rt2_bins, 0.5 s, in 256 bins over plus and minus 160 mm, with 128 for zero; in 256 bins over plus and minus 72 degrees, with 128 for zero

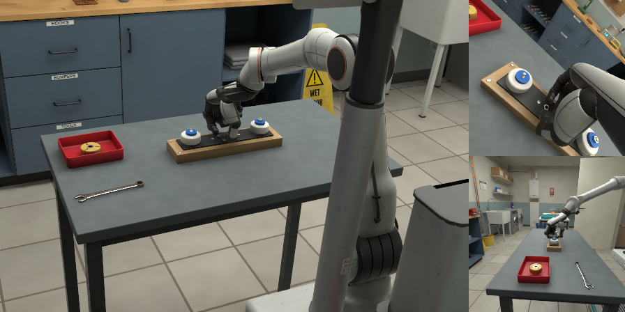R 686 44 35, 0 0 -100, 98 21 0, 6, tips 25 46 154, 26 87 156, 8 61 106, -14 57 94, -30 56 85. Camera -654 622 791, 79 -37 -49, -39 -92 6

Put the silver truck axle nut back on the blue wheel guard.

0 128 128 128 128 128 128 255 127 132 128 128 123 128 128 128 128 128 128 128 128 128 128
